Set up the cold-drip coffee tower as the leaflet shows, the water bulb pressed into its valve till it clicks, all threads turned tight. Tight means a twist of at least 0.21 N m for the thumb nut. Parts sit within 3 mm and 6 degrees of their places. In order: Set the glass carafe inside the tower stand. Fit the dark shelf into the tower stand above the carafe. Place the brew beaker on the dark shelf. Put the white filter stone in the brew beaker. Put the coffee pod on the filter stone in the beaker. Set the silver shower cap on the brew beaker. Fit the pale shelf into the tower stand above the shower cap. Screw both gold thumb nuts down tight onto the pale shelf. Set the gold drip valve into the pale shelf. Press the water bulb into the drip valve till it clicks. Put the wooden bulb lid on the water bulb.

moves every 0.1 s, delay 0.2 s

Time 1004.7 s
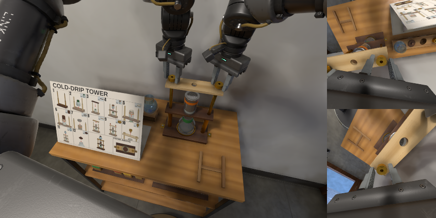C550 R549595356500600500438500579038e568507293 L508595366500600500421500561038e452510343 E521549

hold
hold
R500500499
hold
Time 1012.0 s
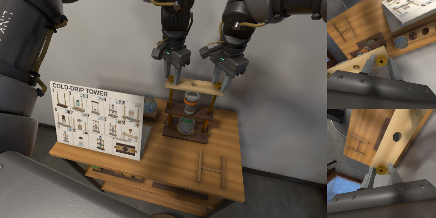C550 R549595356500600500444500583038e568507294 L508595366500600500425499566038e452510342 E521549

hold
hold
R500500500500501500462 L500499500500500500462
hold
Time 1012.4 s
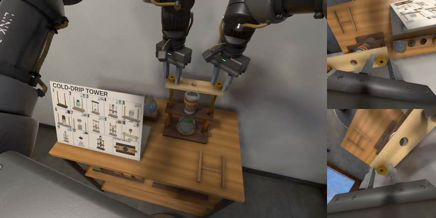C550 R549595356500600500438500579038e568507293 L508595366500600500421500561038e452511343 E521549

hold
hold
hold
hold
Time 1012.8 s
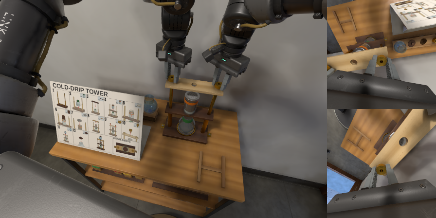C550 R549595356500600500439500579025e568507294 L508595366500600500421500561026e452511343 E521549

R501499499500503500500 L500500499500504500500
R501500500500523500500 L500500499500523500500e500494497
R500500500500545500500 L500500499500545500500
R500500500500557500500 L500500499500557500500
